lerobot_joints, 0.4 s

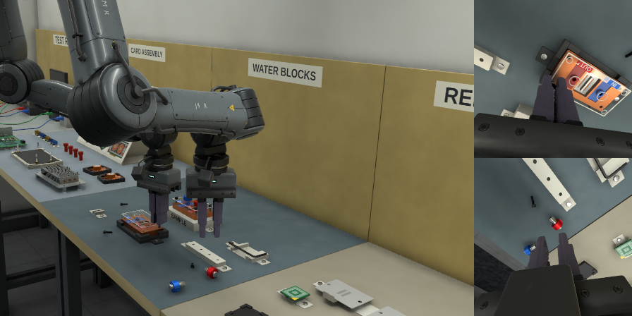R joints -7 29 -12 101 -84 -64 41, 292 -270 101, 0 0 -100, 86 -51 0, 18. L joints 3 0 -47 78 -16 -80 82, 308 -39 49, 0 0 -100, -35 94 0, 7. Torso joints 646. Base. Camera -278 -1084 505, 59 76 -25, 79 -61 3
{"right_j1.pos": -7.3, "right_j2.pos": 28.6, "right_j3.pos": -12.1, "right_j4.pos": 101.3, "right_j5.pos": -84.1, "right_j6.pos": -63.9, "right_j7.pos": 41.1, "right_grip.pos": 19, "left_j1.pos": 3.4, "left_j2.pos": 0.3, "left_j3.pos": -46.6, "left_j4.pos": 77.8, "left_j5.pos": -15.7, "left_j6.pos": -79.6, "left_j7.pos": 82.2, "left_grip.pos": 8, "t1.pos": 645.9, "forward.pos": 0.0, "left.pos": 0.0, "turn_left.pos": 0.0}

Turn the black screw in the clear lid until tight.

{"right_j1.pos": -7.3, "right_j2.pos": 28.6, "right_j3.pos": -12.1, "right_j4.pos": 101.2, "right_j5.pos": -83.9, "right_j6.pos": -63.9, "right_j7.pos": 40.9, "right_grip.pos": 19, "left_j1.pos": 6.9, "left_j2.pos": 1.2, "left_j3.pos": -47.6, "left_j4.pos": 75.9, "left_j5.pos": -30.5, "left_j6.pos": -78.0, "left_j7.pos": 66.5, "left_grip.pos": 0, "t1.pos": 646.4, "forward.pos": 0.0, "left.pos": 0.1, "turn_left.pos": 0.0}
